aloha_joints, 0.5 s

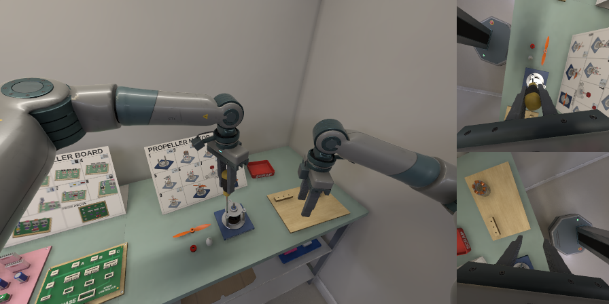R joints 64 63 -56 127 87 -105 -9, 469 -343 188, 0 0 -100, -94 35 0, 56. L joints 105 3 -100 91 -75 81 -155, 550 -100 243, 0 0 -100, 87 50 0, 29. Torso joints 775. Base. Camera 142 -21 668, 80 -17 -57, -20 -98 0
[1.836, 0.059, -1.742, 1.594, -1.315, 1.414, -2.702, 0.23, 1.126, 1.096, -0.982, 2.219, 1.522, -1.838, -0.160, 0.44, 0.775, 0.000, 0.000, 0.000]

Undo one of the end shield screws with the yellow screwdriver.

[1.794, 0.065, -1.734, 1.601, -1.354, 1.412, -2.919, 0.15, 1.125, 1.096, -0.983, 2.217, 1.522, -1.838, -0.161, 0.44, 0.775, 0.000, 0.000, 0.000]
